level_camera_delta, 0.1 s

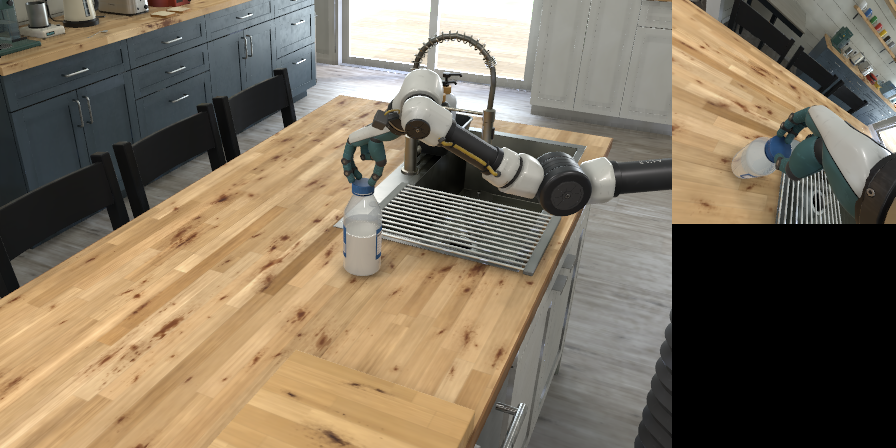R 54 577 1256, -4 100 1, -79 -3 62, 24, tips 13 30 122, 25 71 125, 6 67 123, -10 41 60, -21 40 55. Camera 1710, 0 48 88, 100 1 0

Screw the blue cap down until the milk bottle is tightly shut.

R500510500499491496505t502495502i499499500m500505502r500500501l500500502
